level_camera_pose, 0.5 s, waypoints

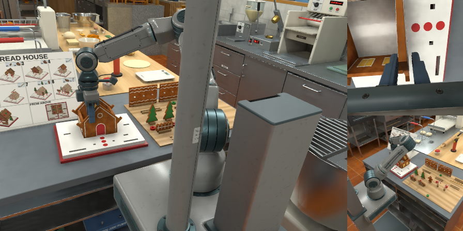R -270 496 893, 0 100 0, 45 0 -89, 20. Base. Camera 603, 4 46 89, 100 -8 0
R432624473500600500545500411020 B500500500

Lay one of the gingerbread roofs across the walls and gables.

R435607477500600499545500411020
